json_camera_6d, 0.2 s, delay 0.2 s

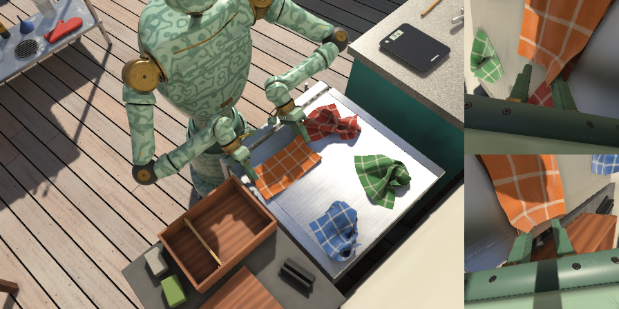R 71 75 1254, 53 79 32, 37 13 -92, 30. L 259 -59 1306, 51 80 32, -38 -12 92, 30. Base. Camera 1177, -10 -48 -87
{"right": {"position": [0.071, 0.075, 1.254], "rotation": [0.767, -0.602, 0.222, 0.367, 0.127, -0.921], "gripper": 0.030}, "left": {"position": [0.259, -0.059, 1.306], "rotation": [-0.769, 0.592, -0.239, -0.381, -0.124, 0.916], "gripper": 0.030}, "base": [0.000, 0.000, 0.000]}

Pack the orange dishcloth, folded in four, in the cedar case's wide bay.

{"right": {"position": [0.056, 0.047, 1.227], "rotation": [0.813, -0.568, 0.130, 0.347, 0.294, -0.891], "gripper": 0.035}, "left": {"position": [0.257, -0.081, 1.274], "rotation": [-0.825, 0.543, -0.155, -0.377, -0.324, 0.868], "gripper": 0.034}, "base": [0.000, 0.000, 0.000]}
